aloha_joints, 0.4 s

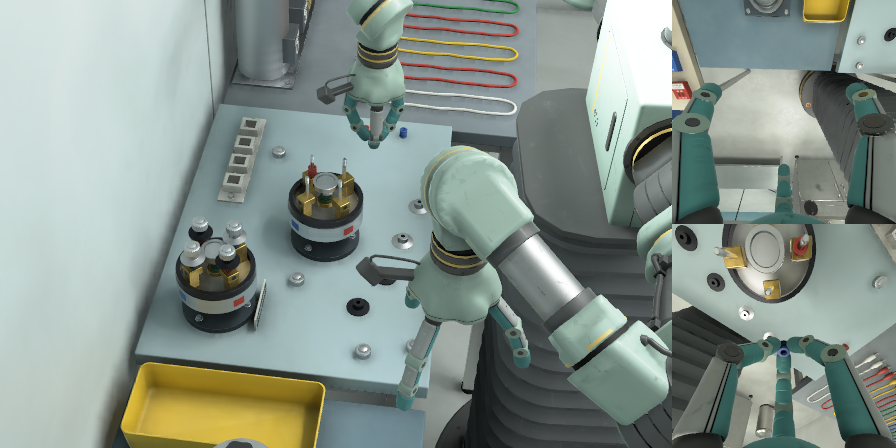R joints 103 38 -105 121 -113 94 -41, 416 -151 162, 0 -1 -100, 7 -100 1, 8, tips 0 -13 146, 11 6 146, -10 5 146. L joints 126 78 -95 119 -128 149 -79, 329 412 329, 0 0 -100, 45 -89 0, 142, tips 0 82 147, 71 -41 147, -71 -41 147. Torso joints 385. Base. Camera 429 1178 1266, 2 -71 -70, -100 -5 2
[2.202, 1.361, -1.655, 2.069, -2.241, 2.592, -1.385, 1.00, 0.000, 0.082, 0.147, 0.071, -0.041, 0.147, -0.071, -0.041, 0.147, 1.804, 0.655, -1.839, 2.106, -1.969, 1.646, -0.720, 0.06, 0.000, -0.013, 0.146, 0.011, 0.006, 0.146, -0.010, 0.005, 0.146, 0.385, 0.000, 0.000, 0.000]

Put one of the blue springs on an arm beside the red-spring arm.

[2.203, 1.361, -1.653, 2.071, -2.240, 2.593, -1.382, 1.00, 0.000, 0.082, 0.147, 0.071, -0.041, 0.147, -0.071, -0.041, 0.147, 1.830, 0.499, -1.813, 1.887, -1.886, 1.666, -0.907, 0.00, 0.000, -0.004, 0.141, -0.002, 0.000, 0.139, 0.003, -0.002, 0.139, 0.385, 0.000, 0.000, 0.000]
